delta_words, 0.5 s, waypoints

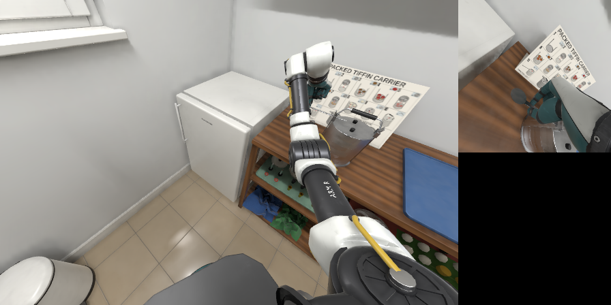R 366 328 599, 13 99 -11, 65 0 76, 0, tips 15 37 125, 17 57 126, 6 45 63, -10 43 55, -22 42 51. Base. Head -25 40. Camera 507, 4 74 68, 100 -6 0

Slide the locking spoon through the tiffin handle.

R right 46 up 1 near 37 tipaway 0t502511497i501489496m500500500r500500500l501500500 B500500500
